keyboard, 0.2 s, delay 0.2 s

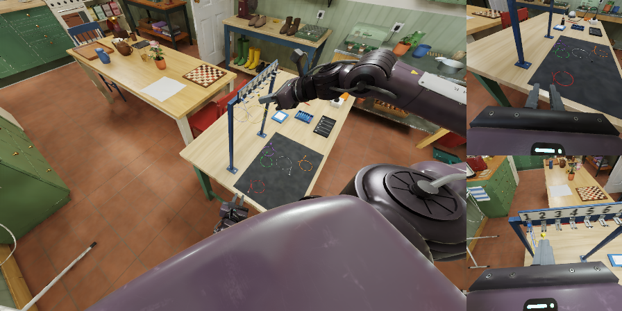R 103 336 464, -66 59 48, 59 0 81, 0. L 28 706 251, 26 47 84, 95 0 -30, 20. Base. Camera 792, 0 82 57, 100 0 0

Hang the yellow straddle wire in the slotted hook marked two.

-
